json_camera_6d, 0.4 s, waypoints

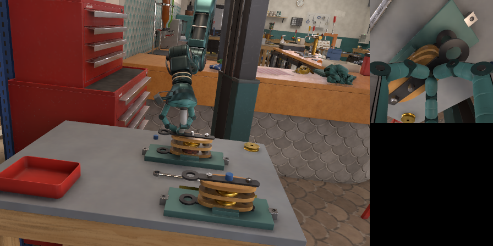R -22 30 943, -10 94 33, -22 -34 91, 8, tips 0 -13 136, 11 6 135, -11 6 135. Base. Camera 1277, 10 -94 -33
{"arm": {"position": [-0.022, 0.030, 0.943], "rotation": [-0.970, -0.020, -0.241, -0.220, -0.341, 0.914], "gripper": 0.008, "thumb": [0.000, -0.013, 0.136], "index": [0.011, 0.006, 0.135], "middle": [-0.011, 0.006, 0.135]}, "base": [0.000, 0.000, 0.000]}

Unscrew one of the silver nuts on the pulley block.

{"arm": {"position": [-0.023, 0.031, 0.943], "rotation": [-0.412, 0.256, -0.874, -0.905, -0.222, 0.362], "gripper": 0.000, "thumb": [0.000, -0.006, 0.131], "index": [0.003, 0.001, 0.129], "middle": [-0.003, 0.001, 0.130]}, "base": [0.000, 0.000, 0.000]}
